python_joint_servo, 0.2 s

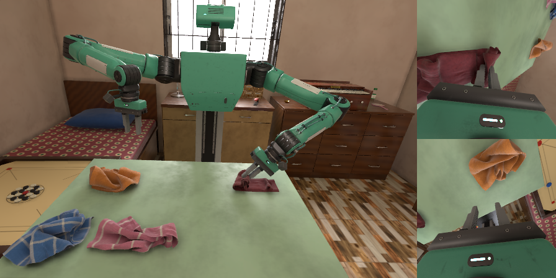R joints 121 62 -122 121 -80 79 -106, 483 -311 985, 0 0 -100, -34 -94 0, 41. L joints 64 54 -85 106 102 -46 34, 538 140 825, 3 -67 -74, -9 -74 67, 9. Torso joints 604. Base. Camera 1306 -35 1320, -92 2 -40, 0 100 4
right.servo_j([2.114, 1.081, -2.132, 2.116, -1.402, 1.379, -1.847])
right.gripper.move(0.041)
left.servo_j([1.124, 0.939, -1.485, 1.855, 1.779, -0.807, 0.591])
left.gripper.move(0.009)
torso.move(0.604)
base.move(0.000, 0.000, 0.000)

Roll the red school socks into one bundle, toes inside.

left.servo_j([1.012, 0.965, -1.410, 1.811, 1.962, -0.746, 0.438])
left.gripper.move(0.006)
